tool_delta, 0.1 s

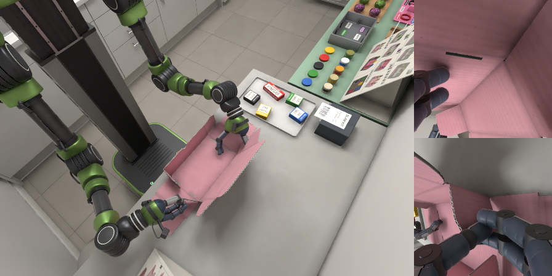R -153 781 196, 64 66 39, -47 74 -49, 0, tips 0 1 142, 12 3 145, -12 3 145. L 21 815 391, -22 73 -65, 92 -8 -39, 68, tips 0 43 145, 12 -41 146, -12 -42 147. Base. Camera 844, -8 87 49, 100 9 0

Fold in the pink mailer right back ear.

R478464525504495503500t500517489i500484492m500484492 L511499511499500500486t500498500i500507501
